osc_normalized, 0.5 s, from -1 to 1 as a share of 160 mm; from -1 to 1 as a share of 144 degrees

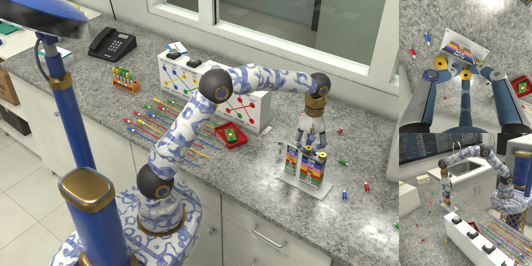R 512 -275 1057, 0 0 -100, 8 100 0, 20, tips 0 -17 146, 16 7 146, -16 10 146. Base. Camera -529 -692 2036, 58 50 -64, 62 -78 -5

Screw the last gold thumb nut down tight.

[0.003, 0.004, -0.002, -0.001, -0.002, -0.442, 0.93, 0.000, 0.021, -0.008, -0.025, -0.008, -0.013, 0.021, -0.019, -0.015, 0.000, 0.000, 0.000]
